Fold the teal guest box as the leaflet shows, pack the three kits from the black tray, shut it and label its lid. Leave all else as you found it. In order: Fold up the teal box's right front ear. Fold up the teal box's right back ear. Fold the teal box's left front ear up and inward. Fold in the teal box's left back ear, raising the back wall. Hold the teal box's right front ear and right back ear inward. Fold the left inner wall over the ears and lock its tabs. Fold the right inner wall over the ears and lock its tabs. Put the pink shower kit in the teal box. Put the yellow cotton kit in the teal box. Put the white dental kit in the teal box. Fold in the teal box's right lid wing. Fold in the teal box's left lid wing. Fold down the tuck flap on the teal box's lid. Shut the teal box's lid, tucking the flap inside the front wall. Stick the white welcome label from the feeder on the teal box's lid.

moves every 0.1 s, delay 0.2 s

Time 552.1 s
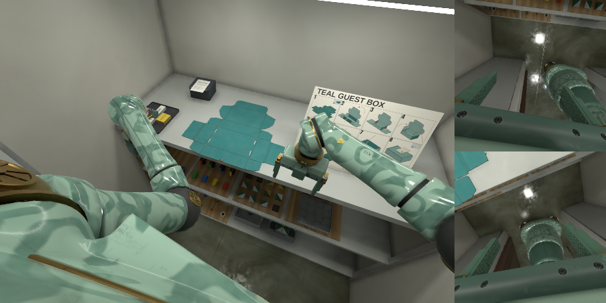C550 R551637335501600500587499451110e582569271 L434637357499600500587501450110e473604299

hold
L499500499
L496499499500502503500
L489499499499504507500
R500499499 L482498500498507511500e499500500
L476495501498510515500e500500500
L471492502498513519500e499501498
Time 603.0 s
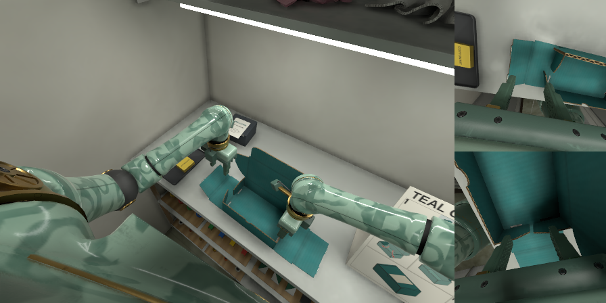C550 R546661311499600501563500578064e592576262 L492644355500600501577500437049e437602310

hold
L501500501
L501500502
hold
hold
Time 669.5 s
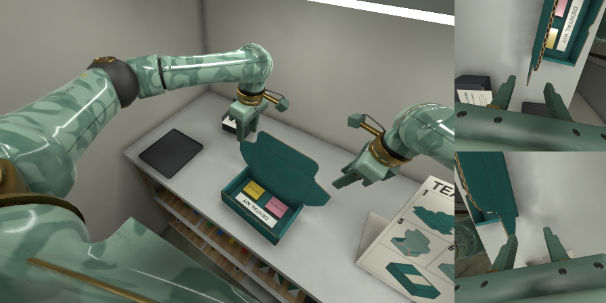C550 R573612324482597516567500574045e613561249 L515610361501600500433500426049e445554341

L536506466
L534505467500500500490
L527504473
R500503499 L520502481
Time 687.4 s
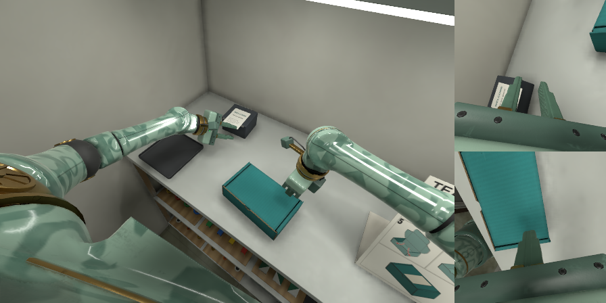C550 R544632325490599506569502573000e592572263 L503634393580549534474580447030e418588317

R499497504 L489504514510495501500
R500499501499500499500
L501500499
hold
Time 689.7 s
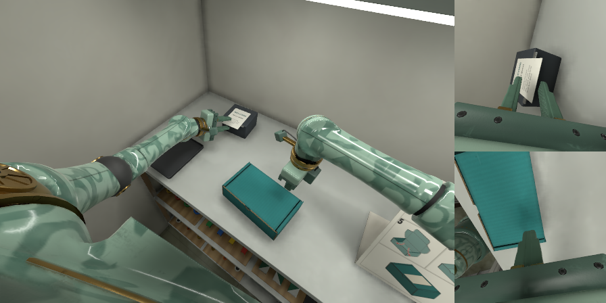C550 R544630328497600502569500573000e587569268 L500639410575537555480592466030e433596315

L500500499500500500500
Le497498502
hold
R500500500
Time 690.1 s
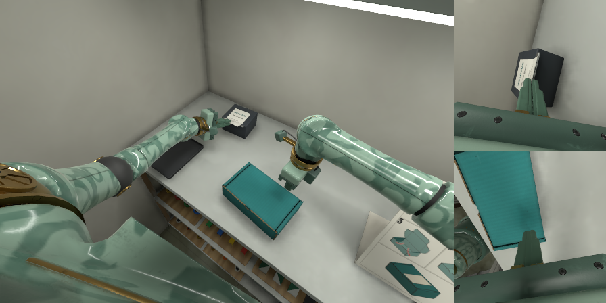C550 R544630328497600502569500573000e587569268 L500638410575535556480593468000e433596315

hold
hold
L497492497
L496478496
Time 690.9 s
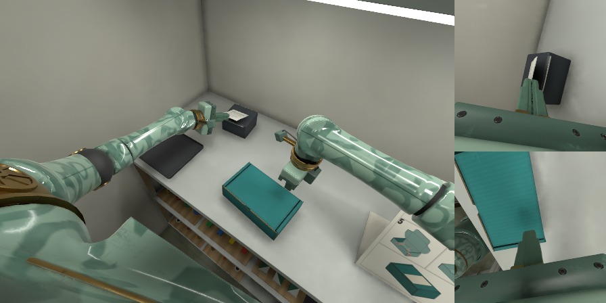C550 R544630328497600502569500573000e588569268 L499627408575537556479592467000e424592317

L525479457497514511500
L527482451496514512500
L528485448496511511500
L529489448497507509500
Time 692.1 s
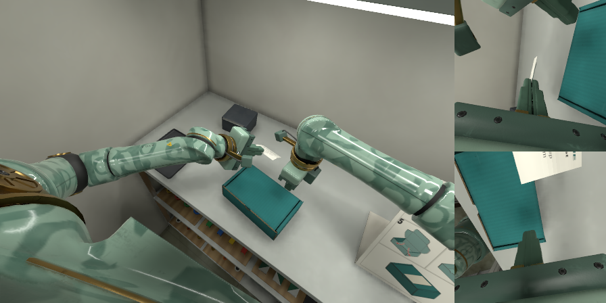C550 R544631328497600502569500573000e587569268 L524617350575552541460585465000e413590312

L497515454504504491500
L497513464503505493500
L498508479502504496500
hold
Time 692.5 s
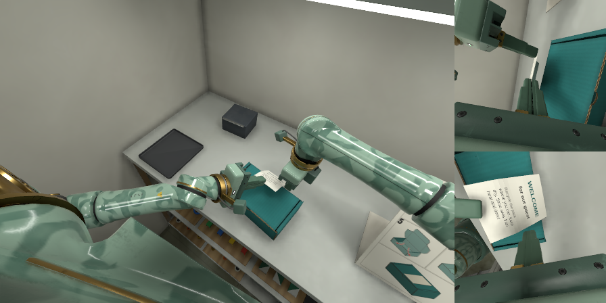C550 R544631328497600502569500573000e587569268 L524624329583539539471591471000e409600293

hold
hold
hold
hold
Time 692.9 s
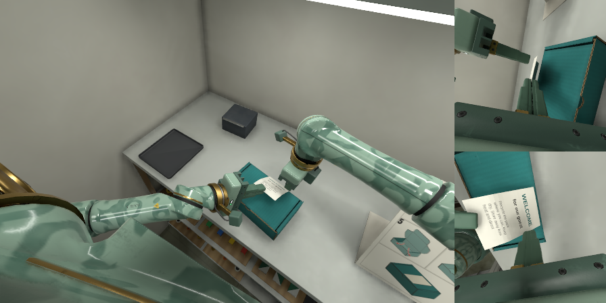C550 R544631328497600502569500573000e587569268 L524626325585537537472592472000e407601288

L499500500
hold
hold
hold
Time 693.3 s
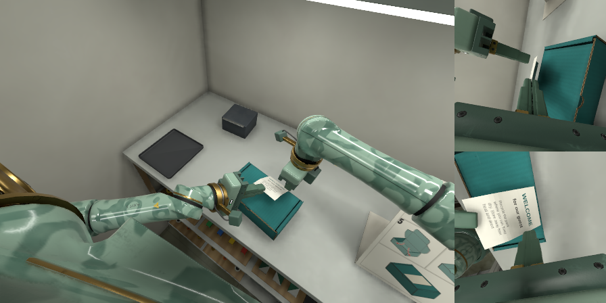C550 R544631328497600502569500573000e587569268 L524626326585537537472592472000e407601289

L498510497
R499499500 L496520494
R495498500499501499500 L494524492
R491497500497502498500 L494523492
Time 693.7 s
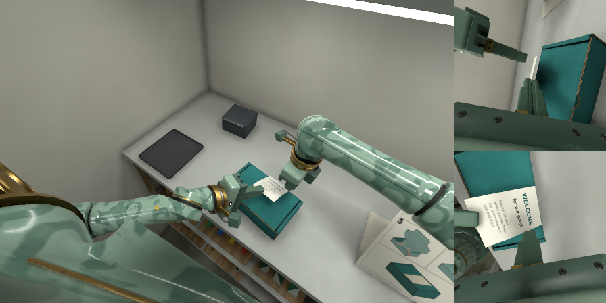C550 R544631328497600502569500573000e587569268 L523629325585537537472592472000e407601288

R492497501498501498500 L495519494
L496513497
L498508499
L500505499500499500500
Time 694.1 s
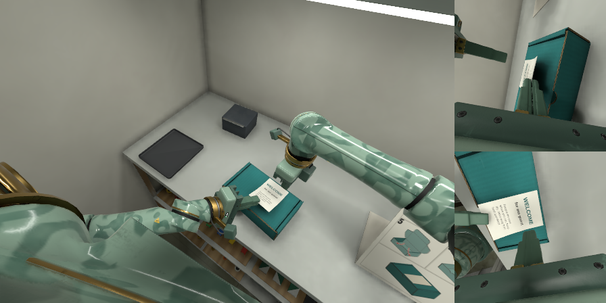C550 R542630328500600500570500572000e585567270 L521638322585537537472592473000e407603282

R500500499 L500503500
hold
hold
hold
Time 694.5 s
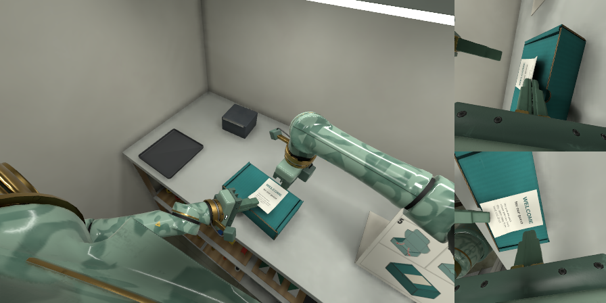C550 R542630328500600500570500572000e584567270 L521640322585537538473592472000e407604280

R493516515
R488532527
R490533521
R496525508
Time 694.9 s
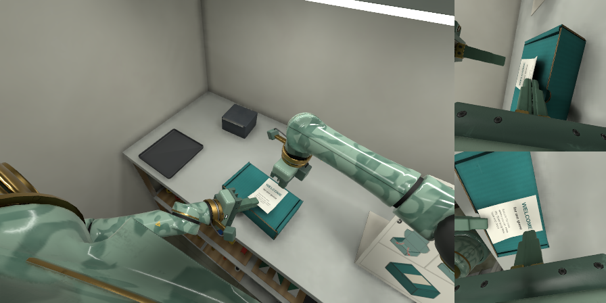C550 R540634332499600500570501572000e581568271 L521640322585537538473592472000e407603280

R501518500501499500500
R502515499
R500509500
R500506500 L500500499499501500514
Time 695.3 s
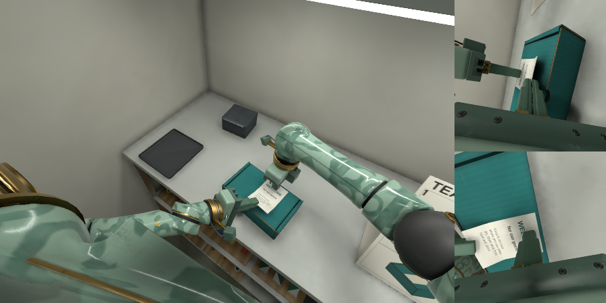C550 R538644336499600499569501572000e570573273 L521640322585537538473592472000e407604280

R500500500 L500497499
R499493499 L500495499
R492493492 L500496500
R486499485
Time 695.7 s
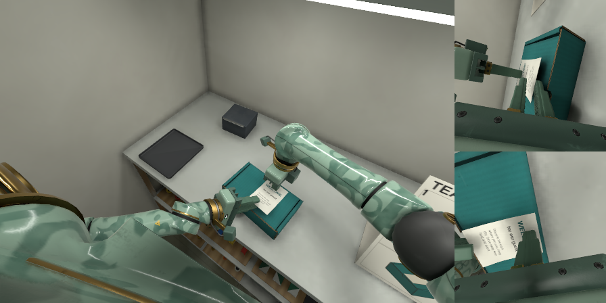C550 R538644335500600499569501572000e570573272 L521639322585537538472592472014e407603280

R489507488
R496511496 L498498499
R500509500 L487494495
R500506500 L477488493500500499512
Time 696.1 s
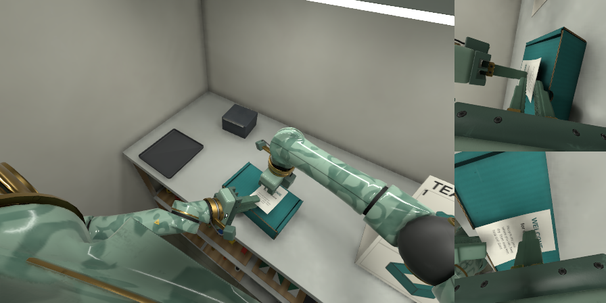C550 R534644332500600500569500572000e572574272 L521638322585537537472592472014e406603281

R500499500 L479481508498500498500
R499493499 L487476527496500498526
R493493493 L487479538498499501500
R487499486 L481486539502499505500
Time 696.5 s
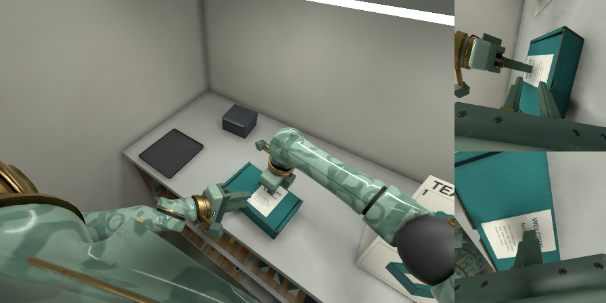C550 R534644331500600500569500572000e572574272 L513632323586536537474592470040e399598281

R489507488 L477491535502499507500
R496512495 L478494528500500506500
R499509499 L487497516499500504500
hold
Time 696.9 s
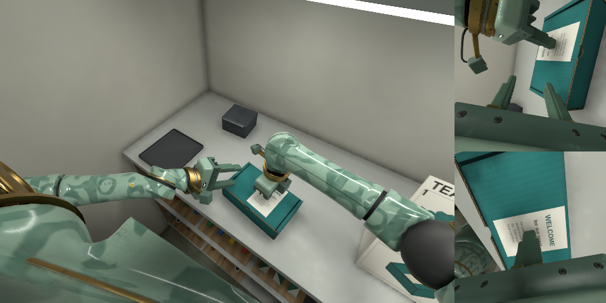C550 R531644328500600500569500572000e573576271 L505626339582542538468590470048e394586296

R500498499 L500500501
R499492498
R493492492
R487498486500500500500 L500499499
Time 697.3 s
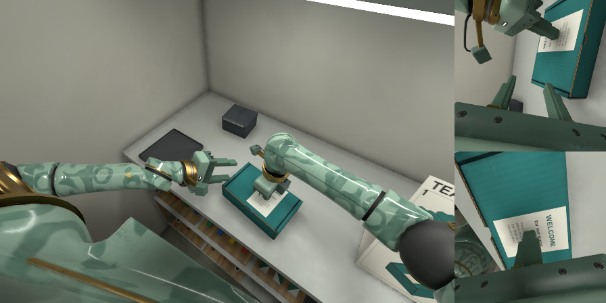C550 R530644327500600500569500572000e573576270 L503626341581544537466589469048e392581299

R489508489
R495513496
R500510499
R500505500
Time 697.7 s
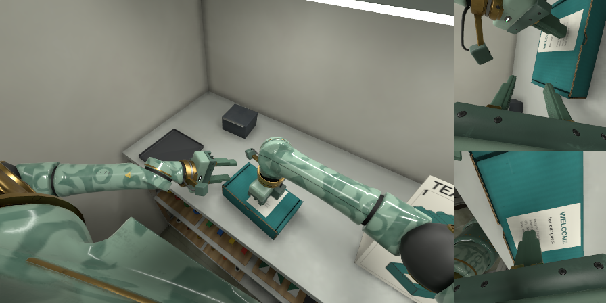C550 R526645323500600500569500572000e574577270 L503626341581544537466589469048e392581300

R501498500
R499491498
R493491492
R487498485
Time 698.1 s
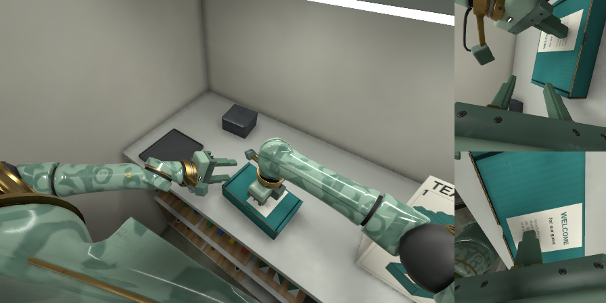C550 R526644323500600500569500572000e573577269 L503626341581544537466589469048e392581299

R489508488
R496514496
R500511500
hold
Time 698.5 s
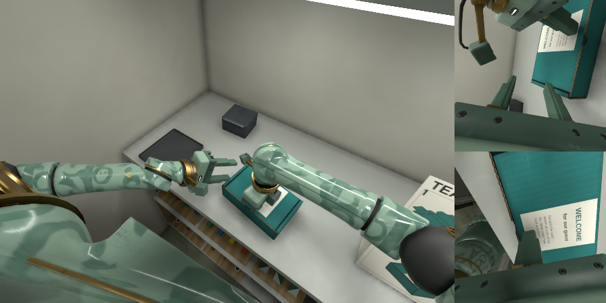C550 R522645319500600500569500572000e574578269 L503626341581544537466589469048e392581300

hold
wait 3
L501500501
hold
hold
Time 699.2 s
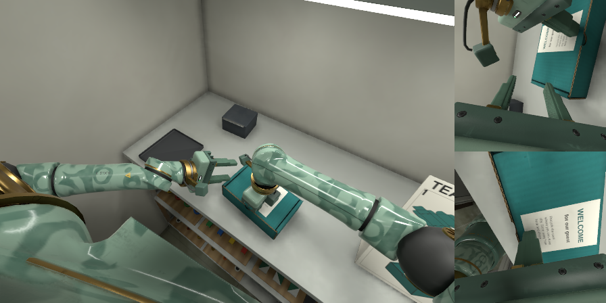C550 R522645320500600500569500572000e573578269 L503626341581544537466589470048e392581300

hold
R501492500
R503478497499500500511
R516469483498500501500
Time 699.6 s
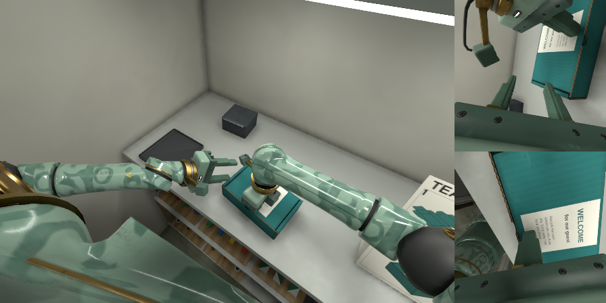C550 R522645319500600500569500572000e573578269 L503626341581544537466589470048e392581300

R531469467497501501538
R539470458497501501500
R540471456497500501522
R539471456498499500500
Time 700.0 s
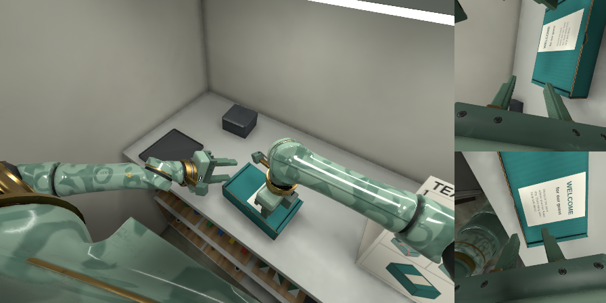C550 R531633310499600498570502572038e585573267 L503626341582544537466589469048e392581300

R538471457500499498500
R535474460501499498500
R530478465502500499500
R518487479
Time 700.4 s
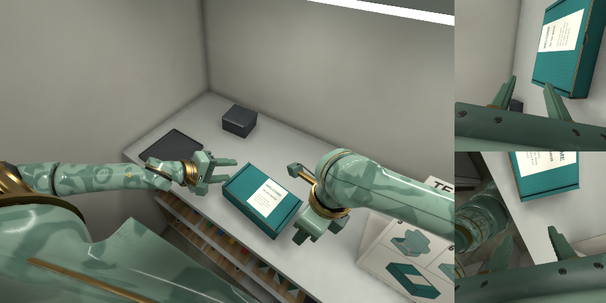C550 R547621292499600498569502572060e606565256 L503626341582544537466589469048e392581300

R507495492
R501499499499500500500
hold
hold
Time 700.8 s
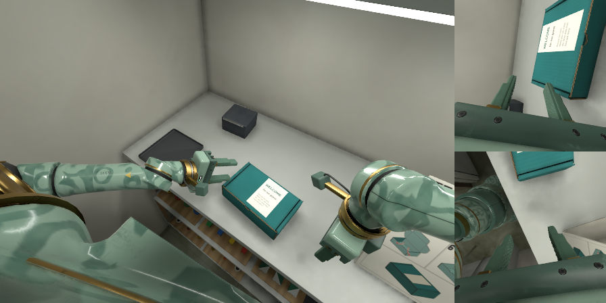C550 R553616285500600500569501572060e615559247 L503626341581544537466589469048e392581300

hold
hold
hold
hold
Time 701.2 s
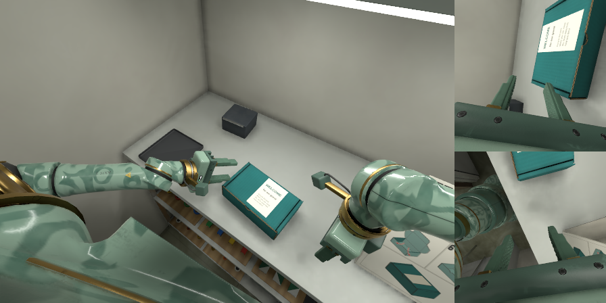C550 R553616285499600499569501572060e615559247 L503626341581544537466589469048e392581300

R500500500
hold
hold
hold
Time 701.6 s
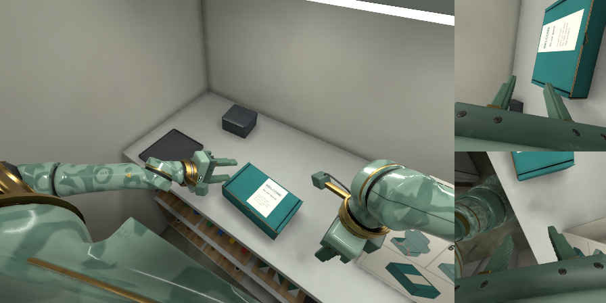C550 R554616285499600499569501572060e615559247 L503626341581544537466589469048e392581300

hold
hold
hold
hold
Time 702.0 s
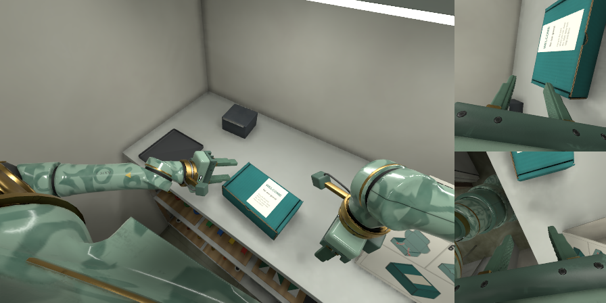C550 R554616285499600499569501572060e615559247 L503626341581544537466589469048e392581300

done
